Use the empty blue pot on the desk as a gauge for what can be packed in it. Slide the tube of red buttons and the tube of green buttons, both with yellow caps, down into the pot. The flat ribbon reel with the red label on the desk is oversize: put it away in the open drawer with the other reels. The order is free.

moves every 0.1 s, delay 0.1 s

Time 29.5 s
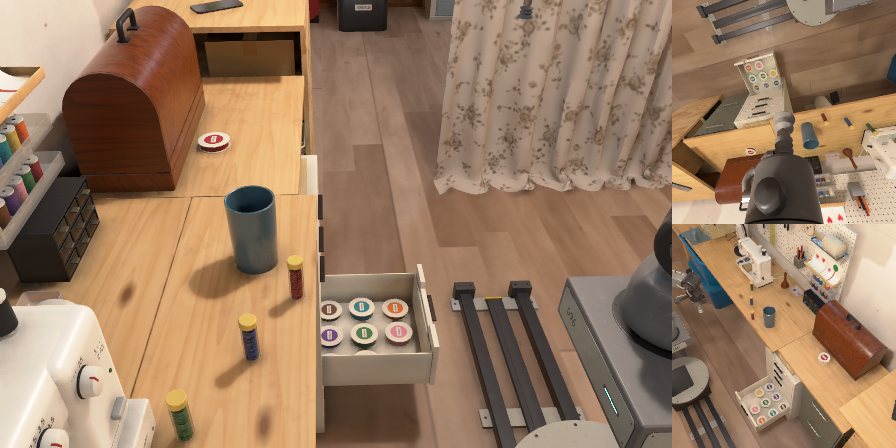C537 R571571473500600500502500400040e624539406

hold
R499500500
R493500501
R484501502501500500500
R473503503502499500500
R462505503503498500500
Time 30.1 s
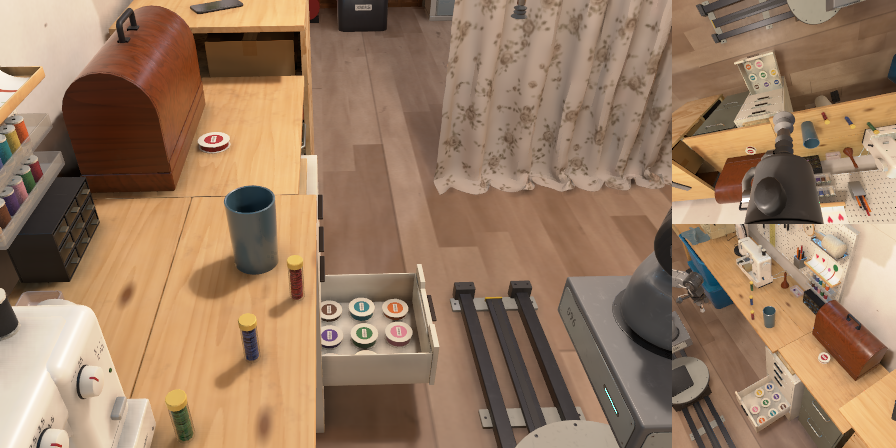C537 R567572473500600501502501400040e622539407

R450507501503498500500
R440510498504498501500
R431514493504498502500
R423518485504497502500
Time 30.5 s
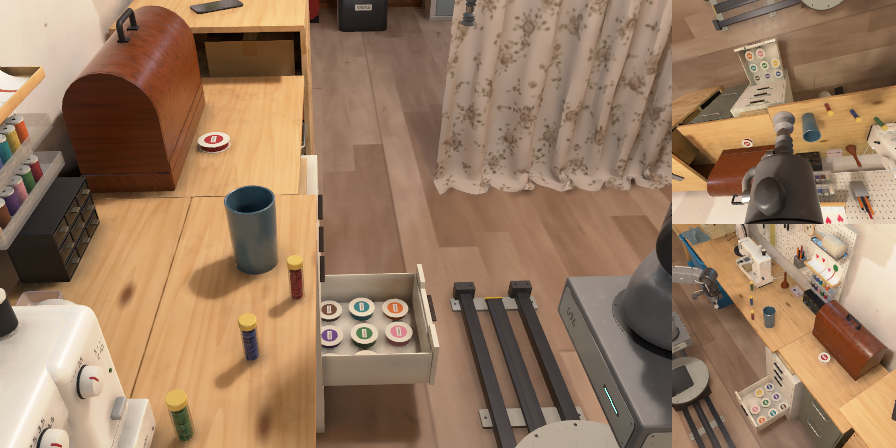C537 R546575474500600505505505400040e610541414

R416523476503496503500e450518508
R412528466503496504500e446522502
R412534455502496505500e447526497
R414539445501496506500
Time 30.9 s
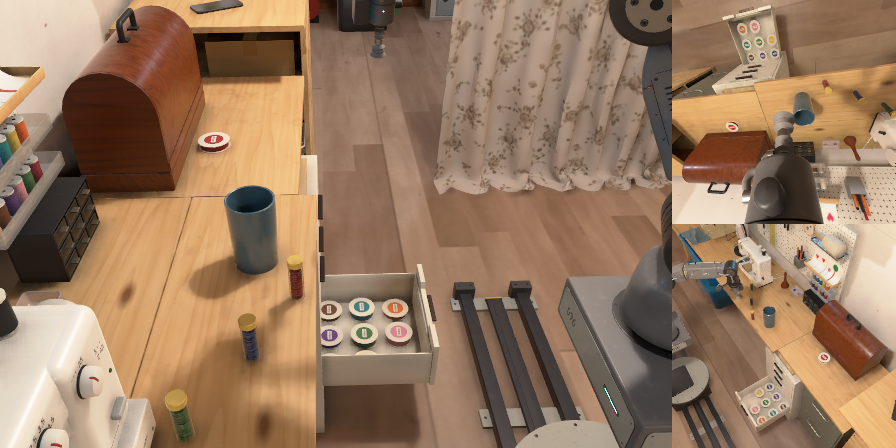C537 R509585463496599510510510401040e588549418

R418543435500496506500
R426546426499496506500
R435548421498497506500
R445549418497497506500
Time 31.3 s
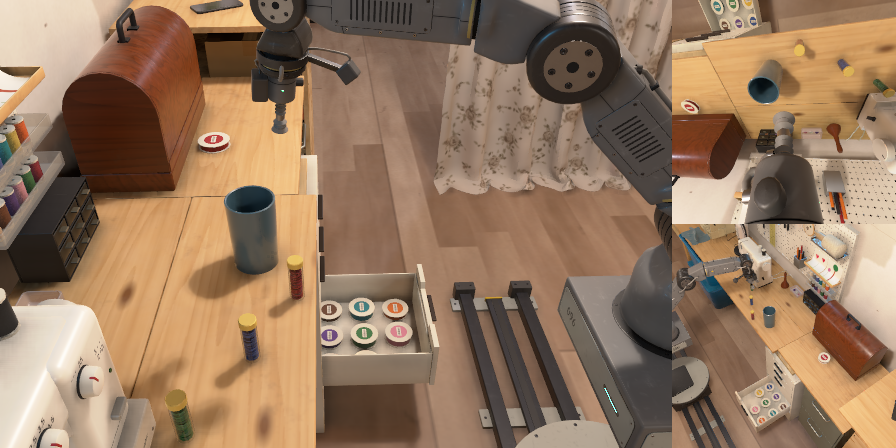C537 R474603435488599510515511402040e565565412

R456549418496497506500
R466547421495498505500
R475544426495498504500
R483540433495498503500
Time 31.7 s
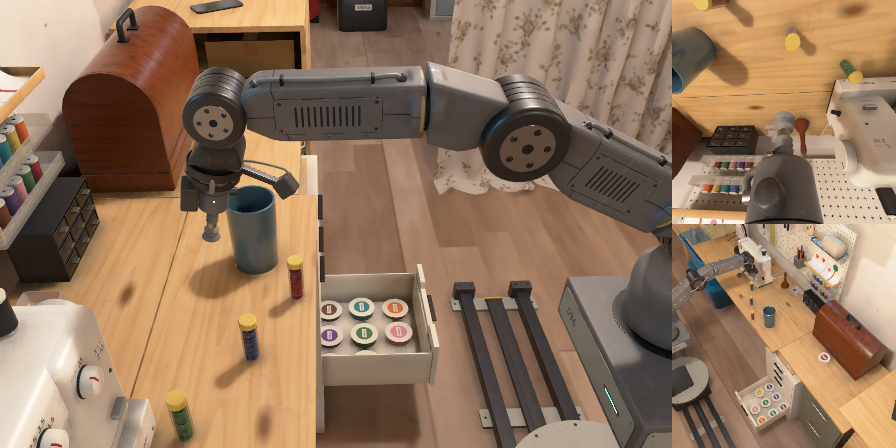C537 R454625399481598504518507402040e550584399

R489533442496499503500
R493528454497499502500
R497521466497499501500
R498513478
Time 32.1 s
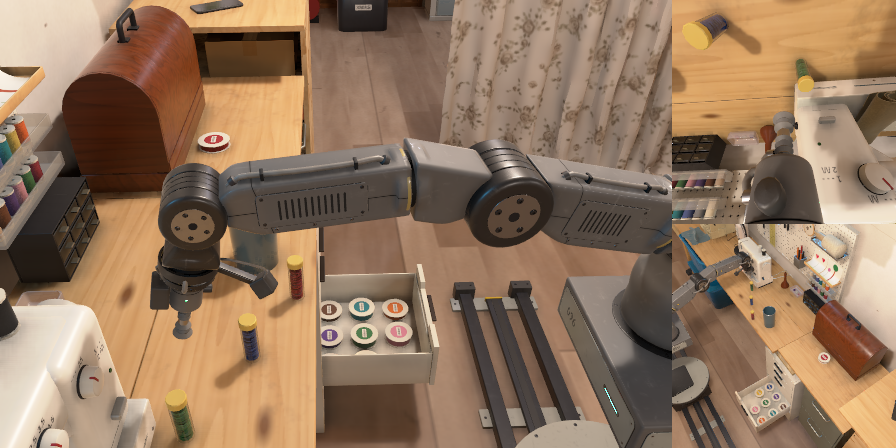C537 R449641373478597498520502402040e546598389

R499506490499500501500
R500502497
hold
hold
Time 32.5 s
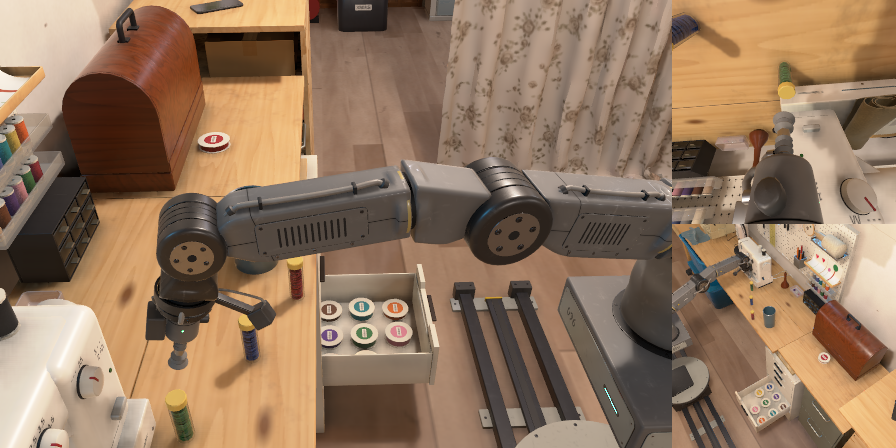C537 R448644367477597496520500402040e546601386

hold
R496507499499500502500
R493516497499499503500
R493521496499499503500
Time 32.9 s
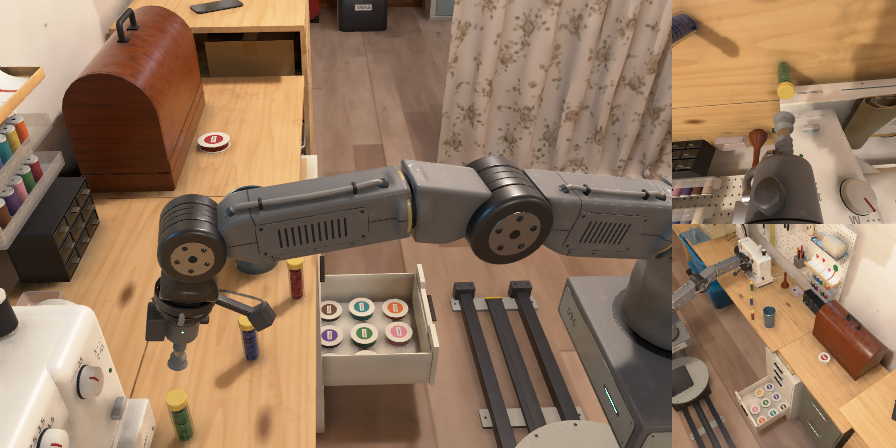C537 R448645367475597495520500402040e545601386

R494521496499500503500
R496520497
R497518498
R499514499
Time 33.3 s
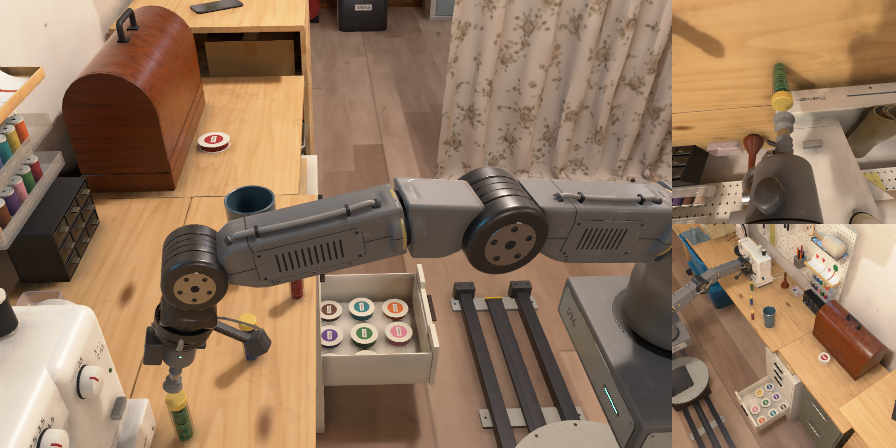C537 R445654365472596494520500402040e545604386

R500510500
R502506501
R502504501
R501503500
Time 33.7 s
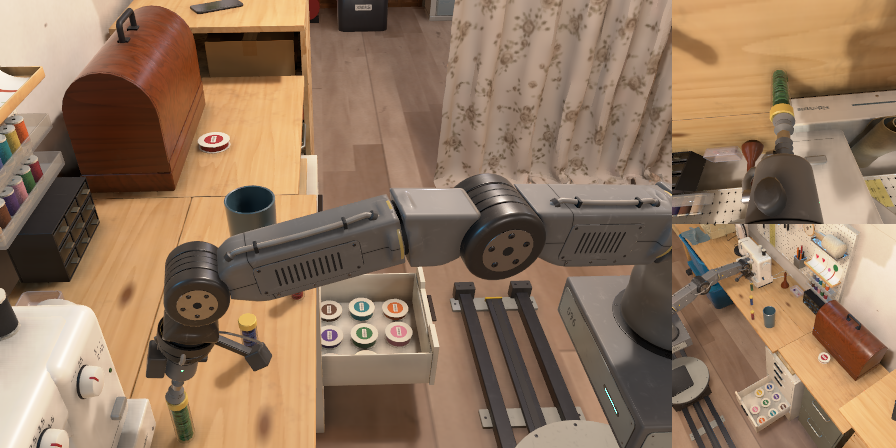C537 R445659365472596494520500402040e545605386

R499504500
R498503500
R499502500
hold
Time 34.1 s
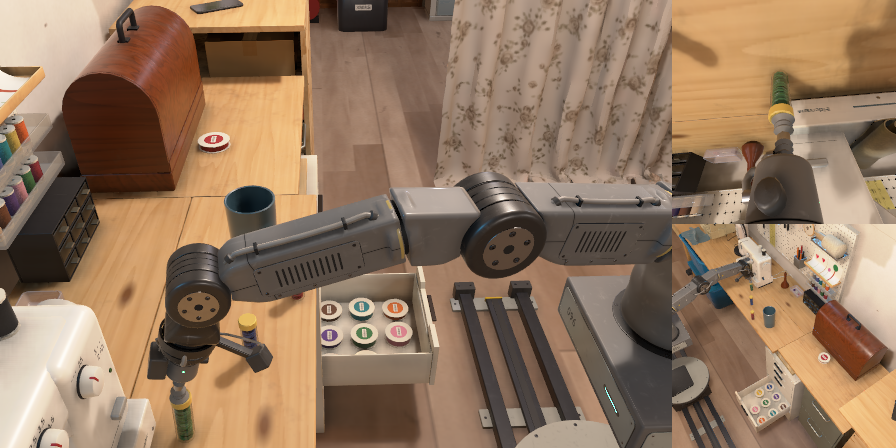C537 R445660365472596494520500402040e544606386

R500502500500500500460
hold
hold
hold
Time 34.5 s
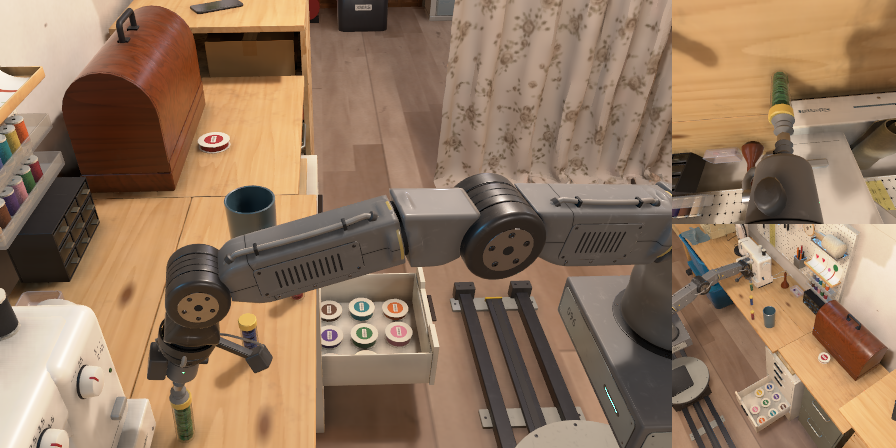C537 R445660365472596494520500402040e544606386

hold
hold
hold
hold
R499490500
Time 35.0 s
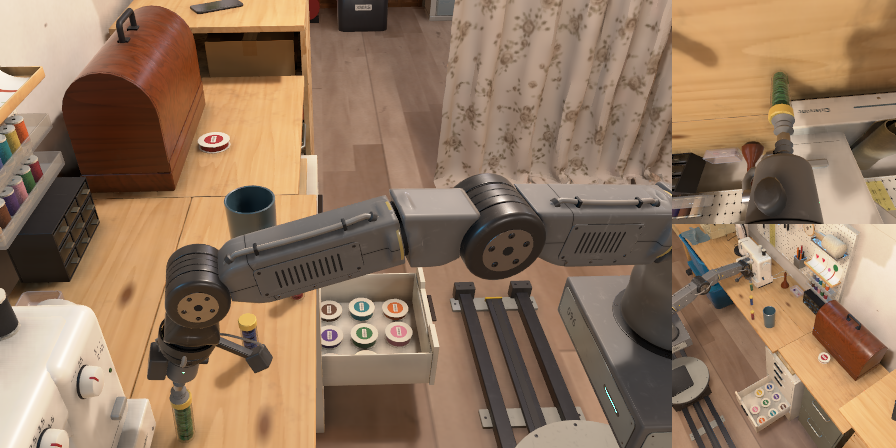C537 R445660365472596494520500402000e544606386

R499477500
R500465500500500502500
R500458500500500503500
R501454501499500503500
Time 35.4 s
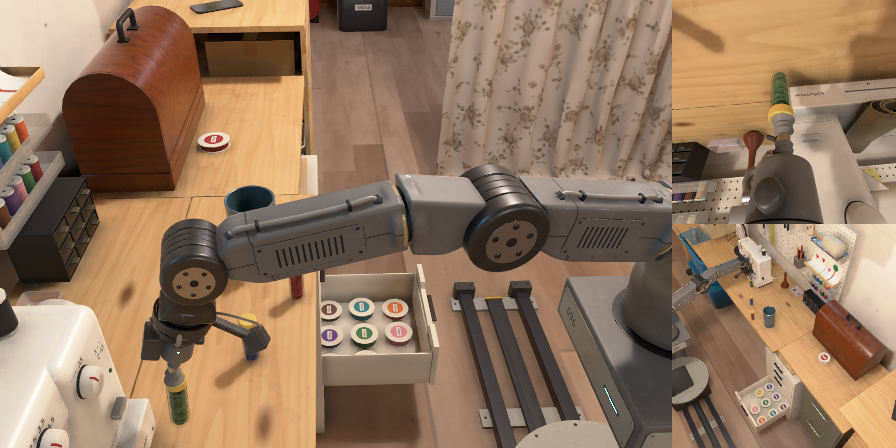C537 R445649365471595494520500402000e545603386

R501455505499500503500
R506458515500501500500
R511464525501503497500
R515473535501505495500
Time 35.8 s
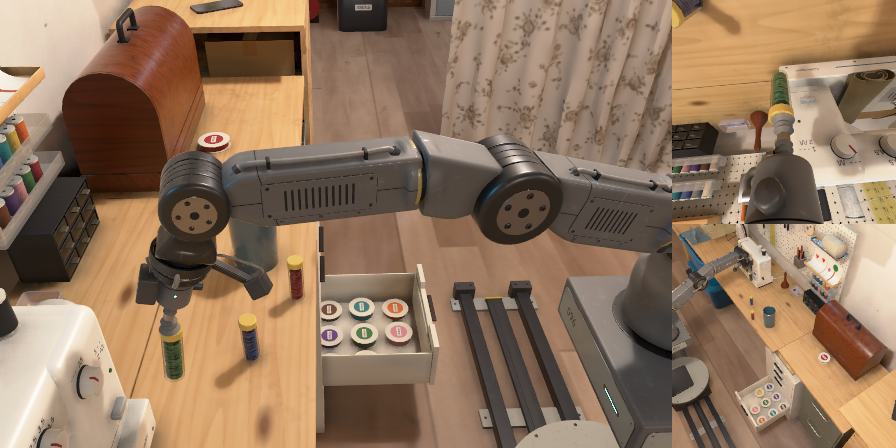C537 R447629370469595494519500402000e547594388

R518480542501507494500
R519485545501507495500
R519486544501506497500
R518487542501506498500
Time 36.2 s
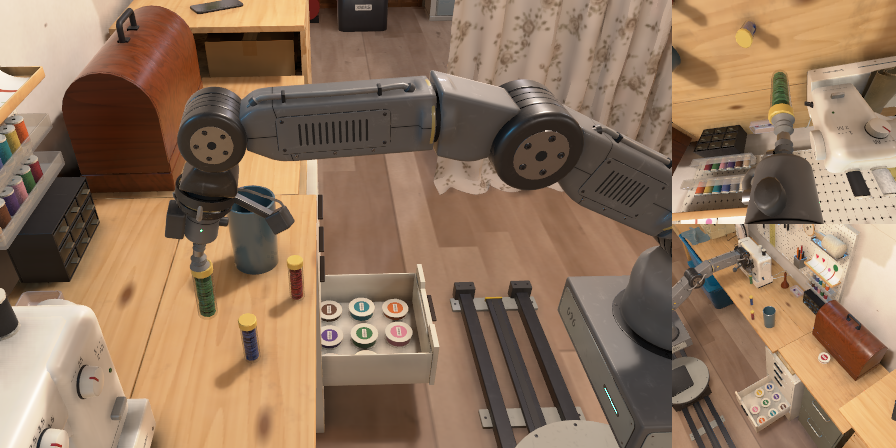C537 R455621389476597498510500400000e553580395

R516489538501506498500
R512492529500504498500
R508494519500503499500
R504497510
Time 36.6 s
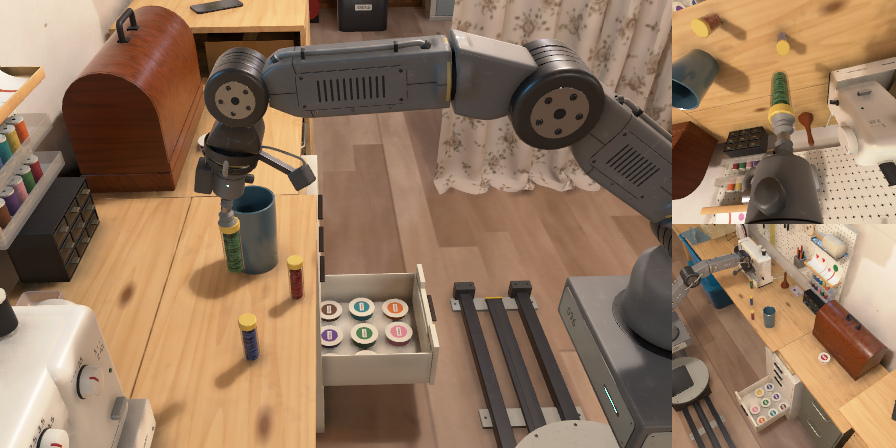C537 R461616403479598500502500400000e559571402

hold
R500500500
hold
B500499500
B500493500
B500481500
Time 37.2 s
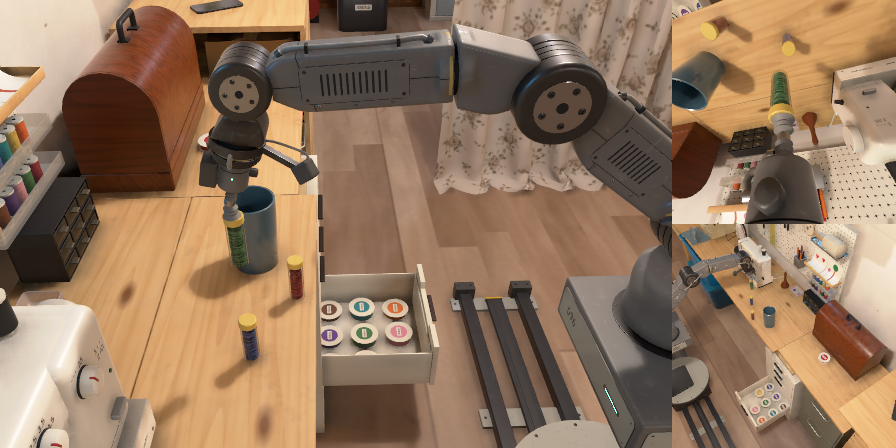C537 R462616405479598501501501400000e560570403

B500468499
B500456499
B501447499
B501442499
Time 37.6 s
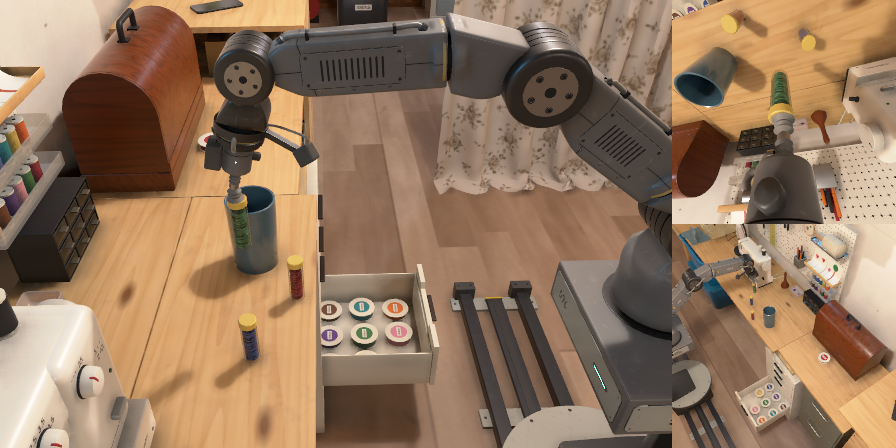C537 R462616418479598501501501400000e559570416

B500440498
B500441498
B501444499
B501451499
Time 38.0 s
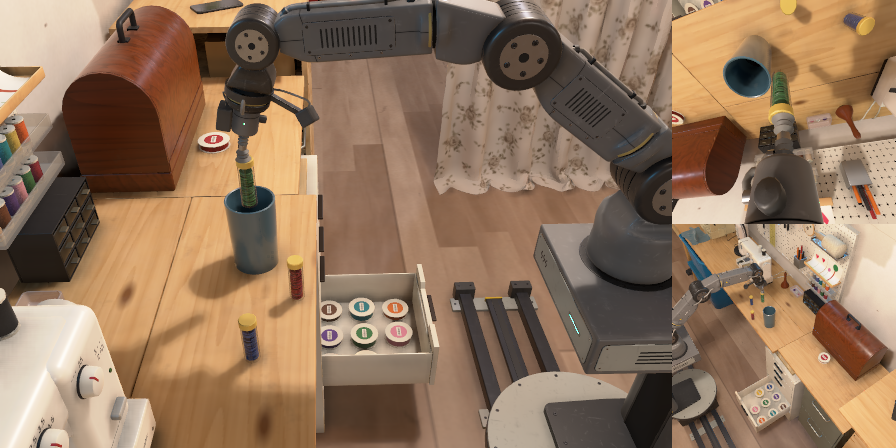C537 R461616446479598501500501400000e559570443

B500461499
B500473500
B500486500
hold
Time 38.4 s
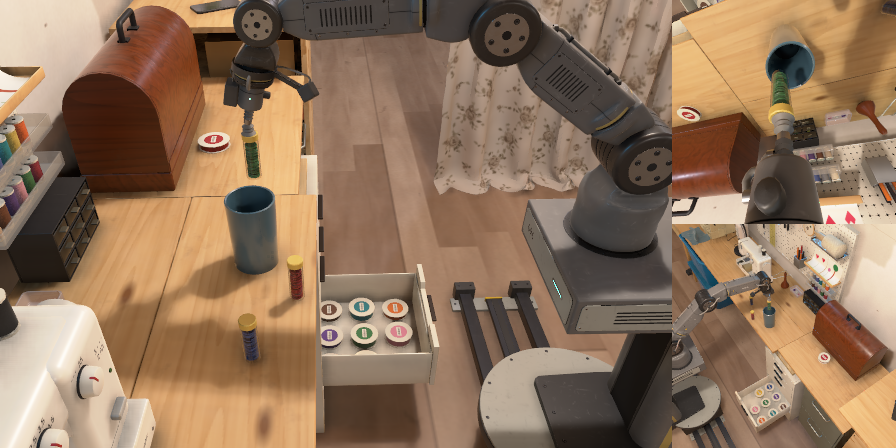C537 R460616465479598500500501400000e558570461

hold
R497507496501500501500 B500500500
R495515494501499502500
R495520494
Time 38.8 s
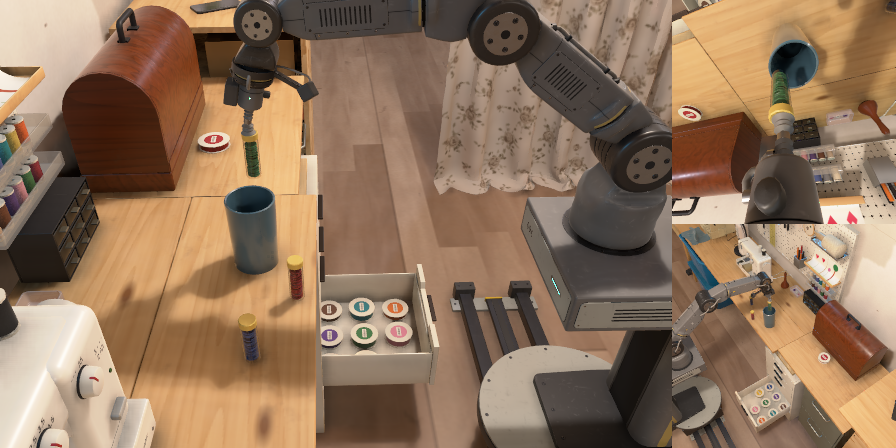C537 R460617465479598501500501400000e558570461

R497522496
R498527498
R499530500
R500530500
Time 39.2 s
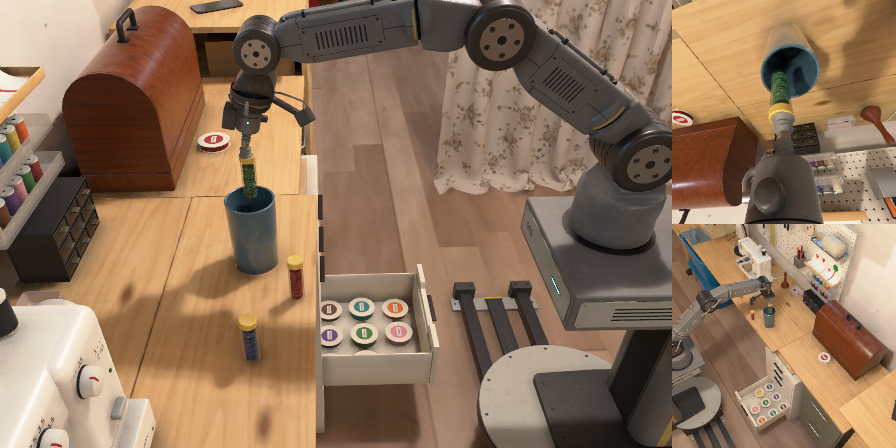C537 R458628463478597501501502400000e557572461

R500529500
R500529500501500501500
R500529500
R500527499
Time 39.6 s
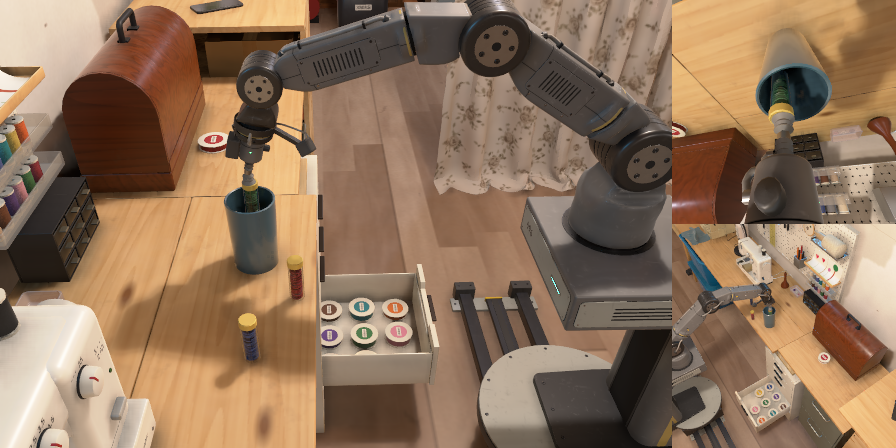C537 R458641463477597502501502400000e555574460

R500524499
R500522499501499500500
R500519500
R500515500501500500500
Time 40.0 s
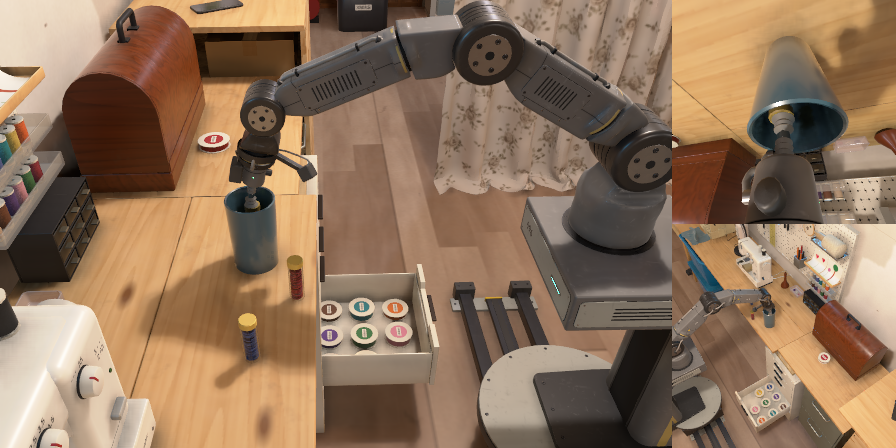C537 R458652463477597503502503400000e553577460

R500511499
R500509498501500500500
R500508499501500500530
hold
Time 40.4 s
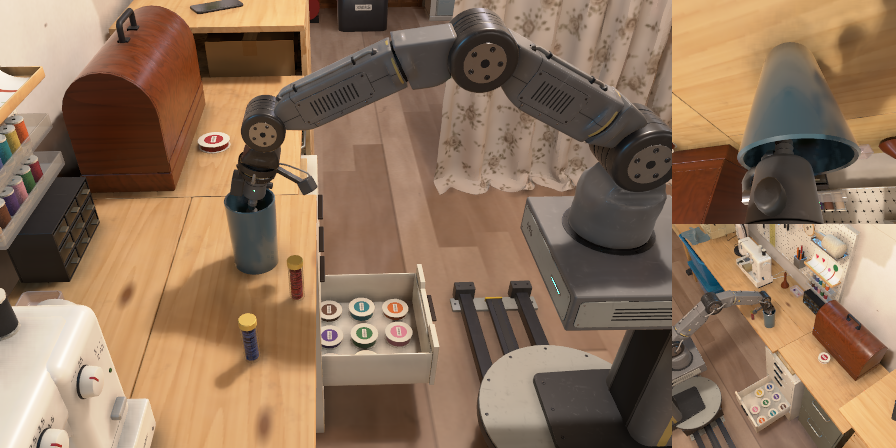C537 R458658462478597504502504400000e551580459

R500501500
hold
hold
hold
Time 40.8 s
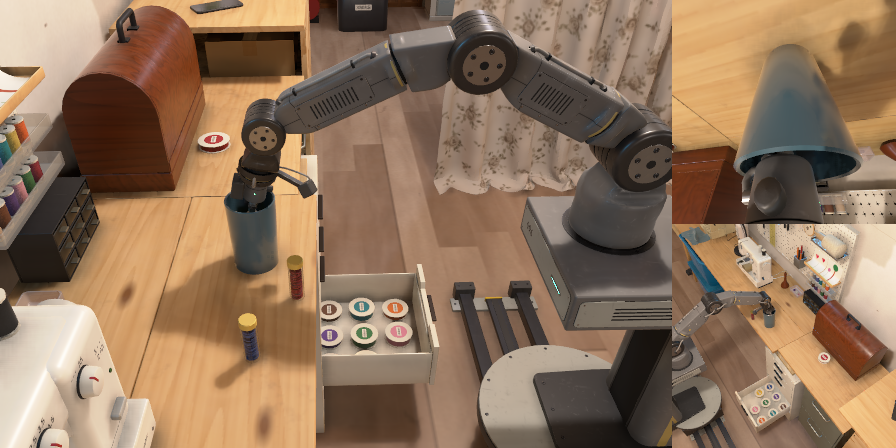C537 R458659462478597504502505400040e551580459

hold
hold
R500490501
R500478501499500500500
R500471502498500500500
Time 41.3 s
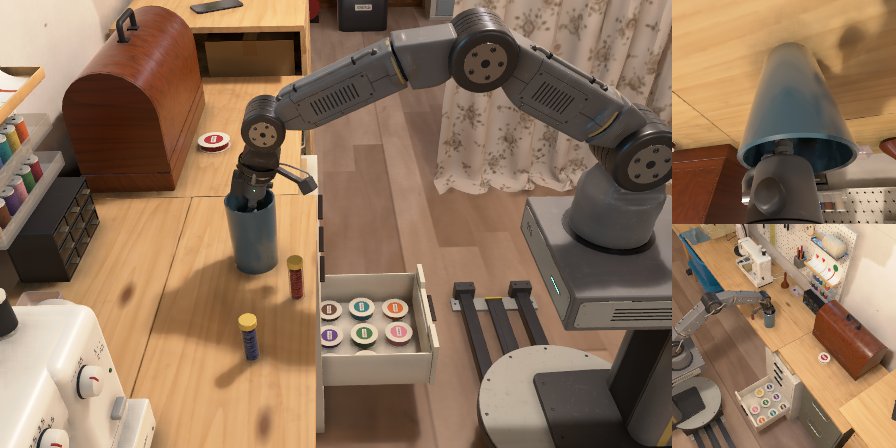C537 R458656462478597504502505400040e552579459

R500469501498500500500
R502465498
R507464493499499500500
R517478481499495500500
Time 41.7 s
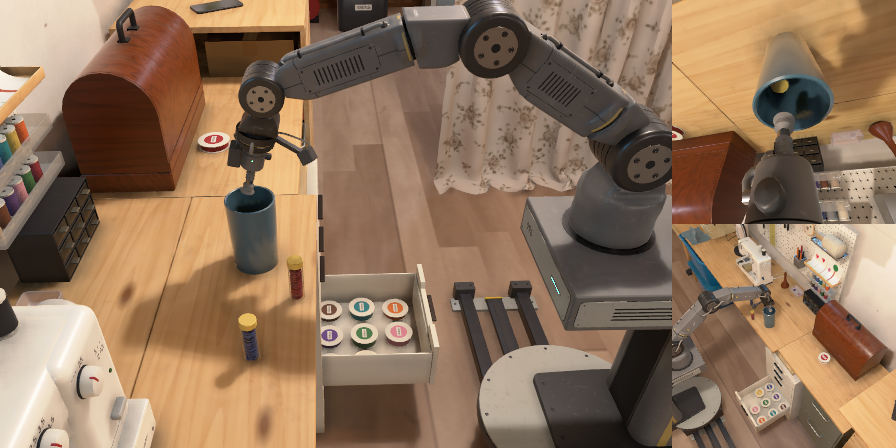C537 R459641462478597502502502400040e555574460

R527495469499490499500
R531506464499489498500
R531513464499491498500
R529516466499495499500
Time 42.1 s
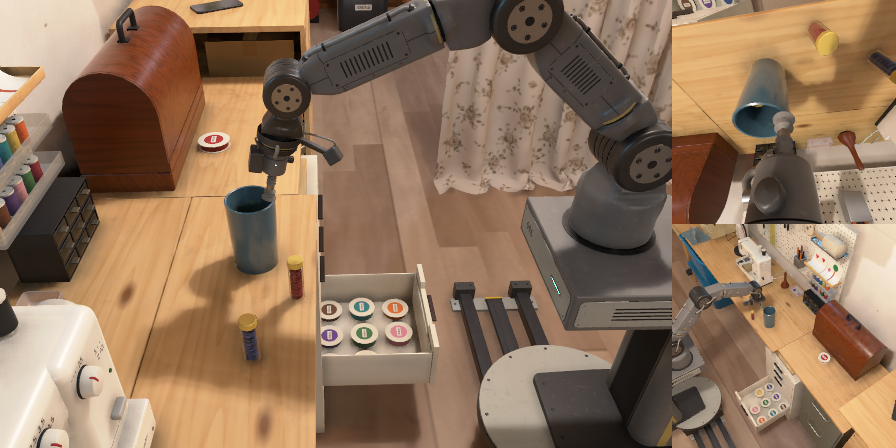C537 R471639449479598497515500401040e563564457

R526517470
R520515477
R514511484
R508506492
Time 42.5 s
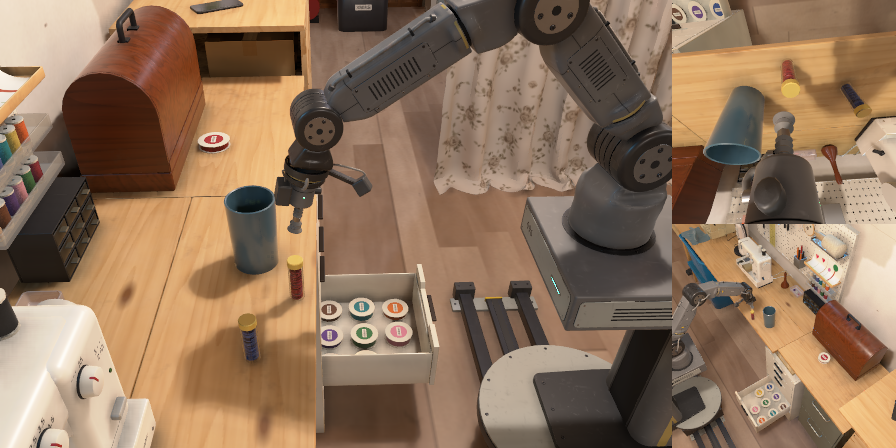C537 R481646437479598496518500402040e569560453

hold
hold
hold
R496510498500499500500
R492520496
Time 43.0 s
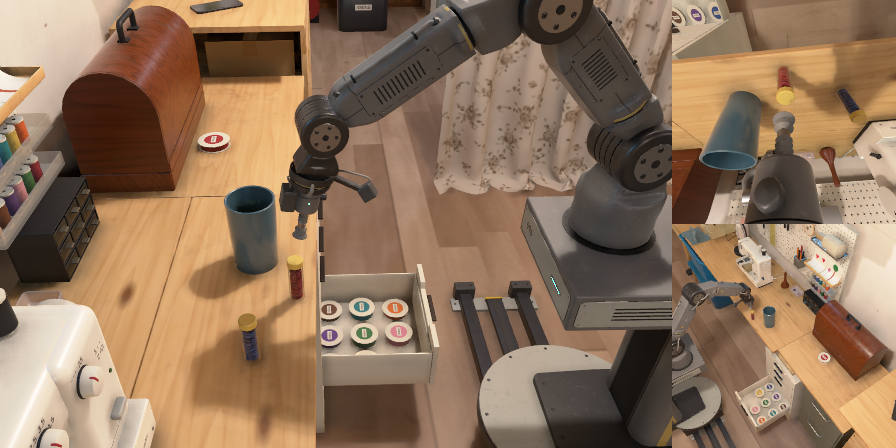C537 R483648435480598496518500402040e569559452

R492524497501499500500
R495521498
R498516499
R500511500
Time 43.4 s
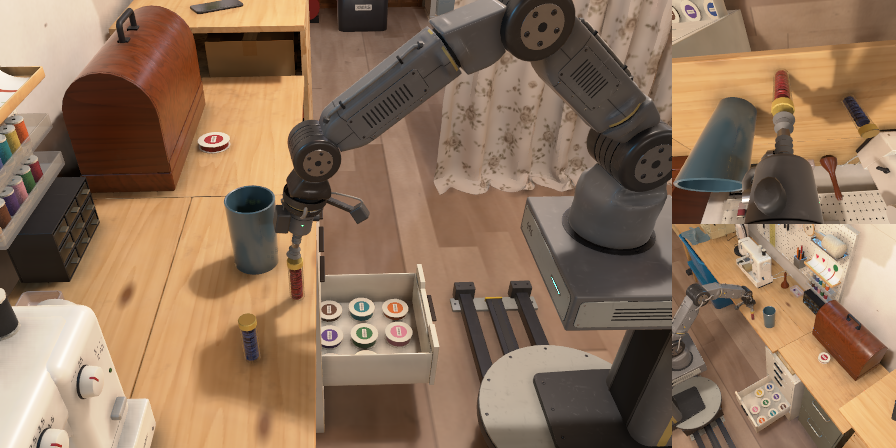C537 R480657434480598497519501402040e564564450

R500507500
R499506500
hold
hold
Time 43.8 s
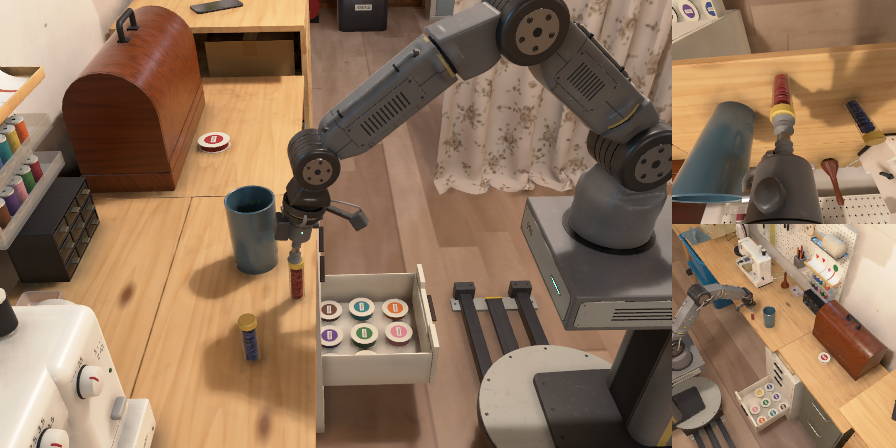C537 R479660434480598497519501402040e563566450

R500502500500500500460
hold
hold
R500501500
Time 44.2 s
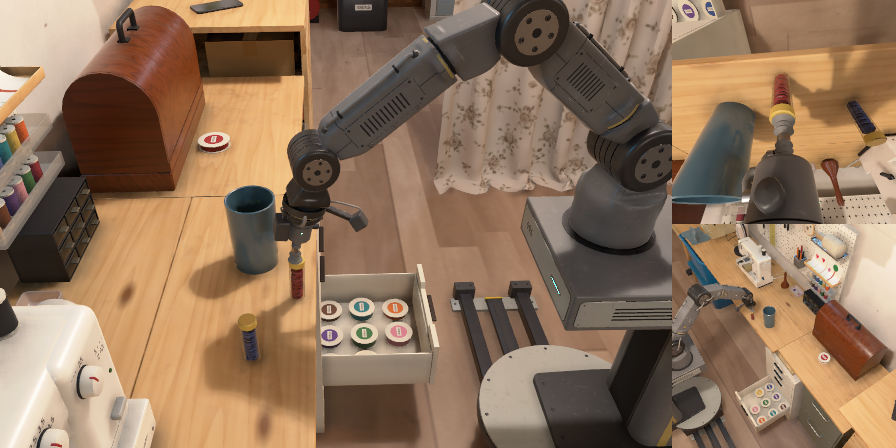C537 R479660434480598497519501402040e562566450

hold
hold
hold
hold
R499490501
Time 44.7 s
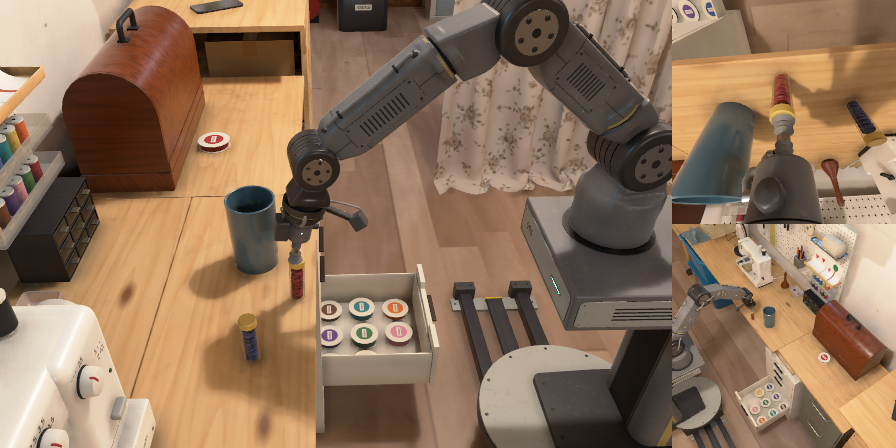C537 R479660434480598497519501402000e562566450

R498479501
R498468502
R498462502
R498460503
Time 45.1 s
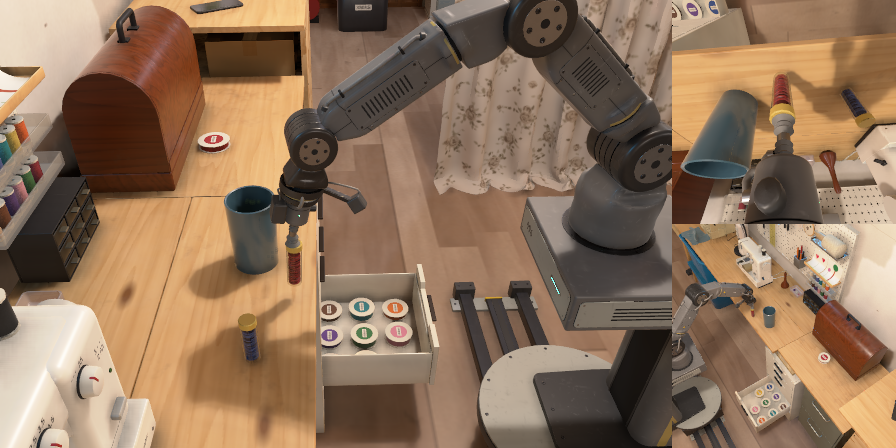C537 R479650435480598497519501402000e565563451

R497462503
R498470502
R499479501
R499489500
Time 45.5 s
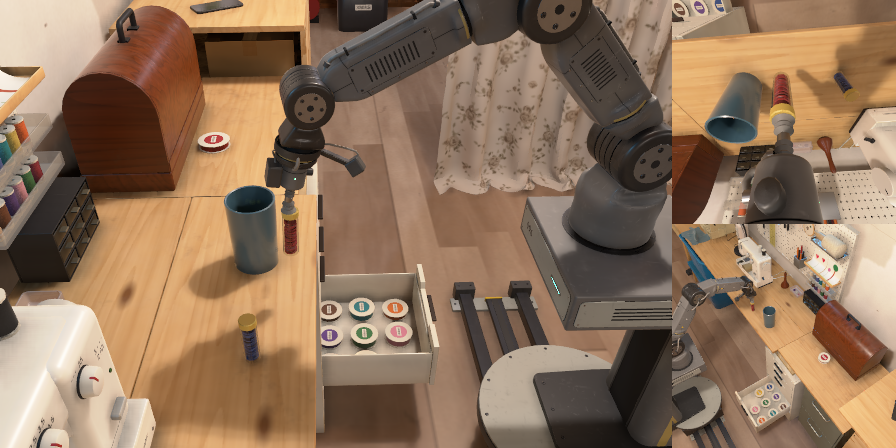C537 R478635436480598497519501402000e569559452

hold
hold
R500500500
R499498501
R496488504500502500500
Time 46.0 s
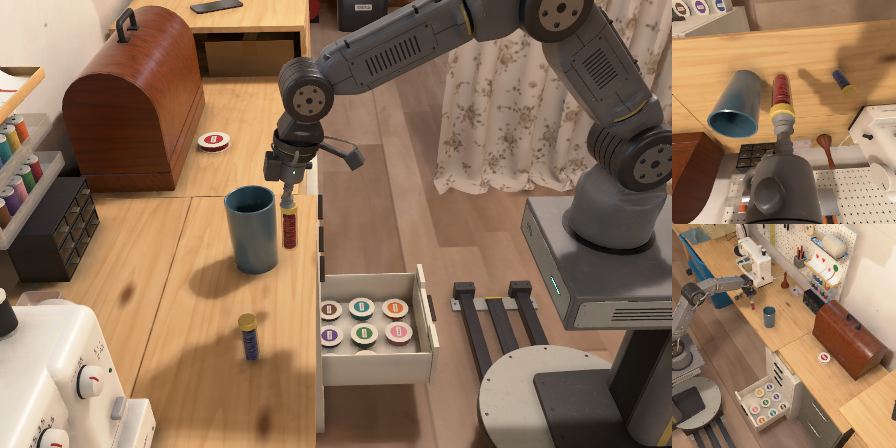C537 R478633436480598497519501402000e570559452

R492478508500504500500
R484473517500506500500
R475473526500507499500
R470480531500508498500
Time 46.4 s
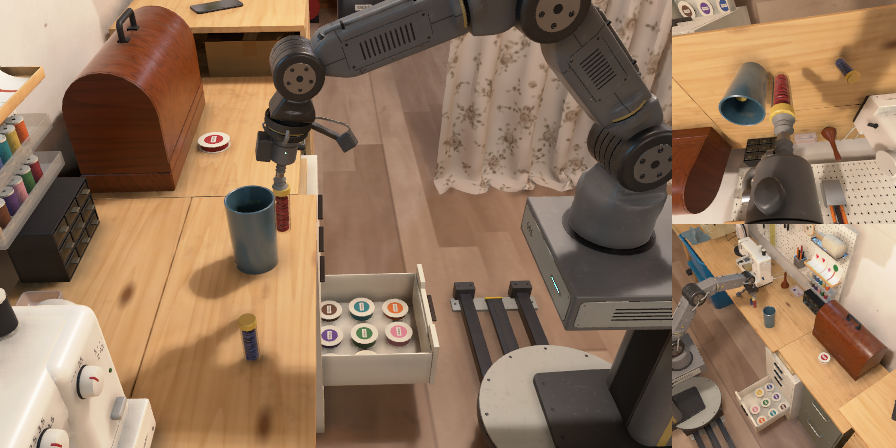C537 R474625440480598498514501401000e568560453

R469488532501508499500
R474495526501506500500
R482499519500504500500
R490499510
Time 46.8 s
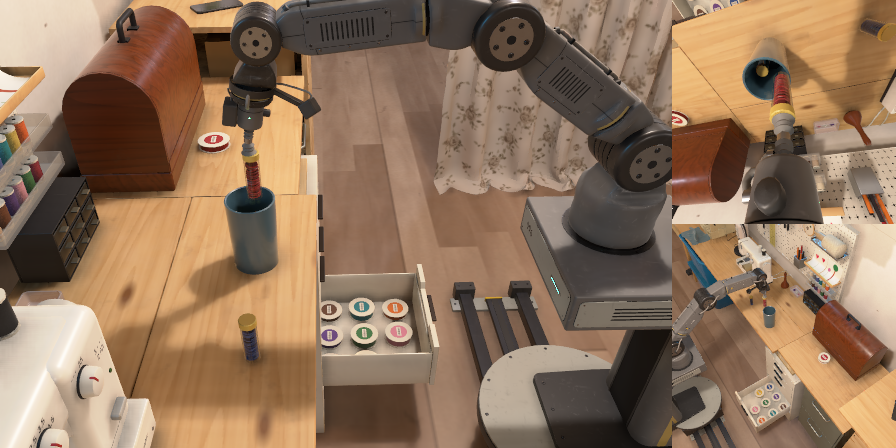C537 R461618453483598500503501400000e557572457

hold
R500500500
hold
R500502500
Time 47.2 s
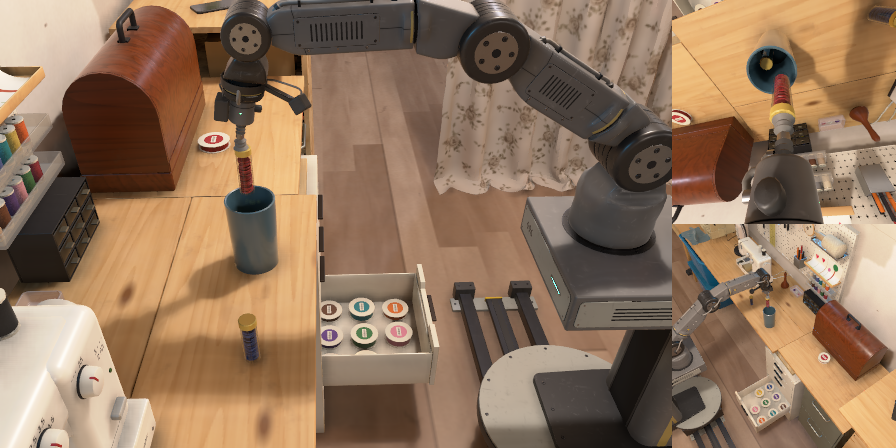C537 R459618455483598501501501400000e554575458

R501509499501500500500
R501518498
R500526498501499501500
R500530499
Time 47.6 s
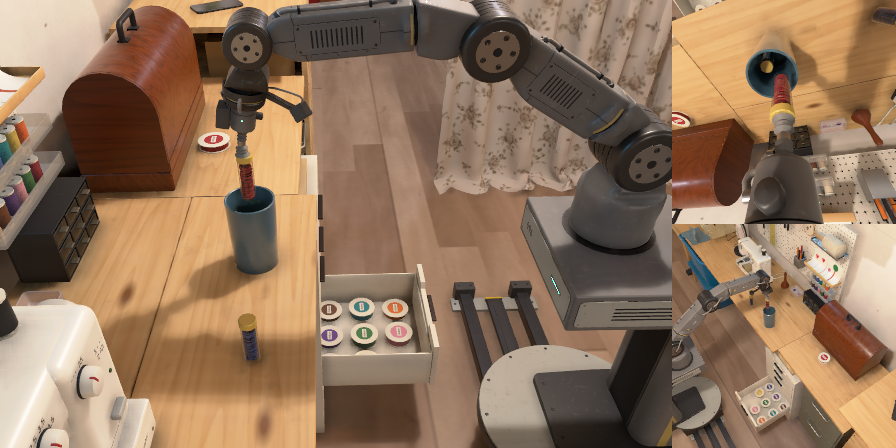C537 R459623455483599501501502400000e554575458

R500531500500500500500
R500531500
R500532500501500500500
R500531499
